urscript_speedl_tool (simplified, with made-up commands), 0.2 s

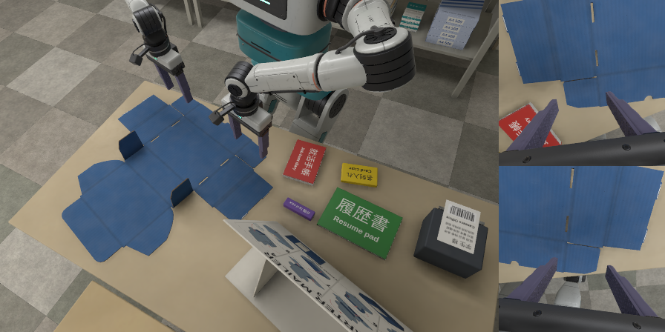R -277 759 806, 8 100 2, -72 5 70, 90. L -44 759 581, 1 100 8, -73 -5 68, 90. Base. Camera 823, -5 83 55, 100 6 0

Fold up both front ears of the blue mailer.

right: speedl(in_tool([0.017, -0.001, 0.134, -0.03, 0.24, 0.30]), a=5)
right: rq_move(75)
left: speedl(in_tool([0.024, 0.002, 0.133, 0.03, 0.21, -0.26]), a=5)
left: rq_move(76)
set_base([0.000, 0.000, 0.00])
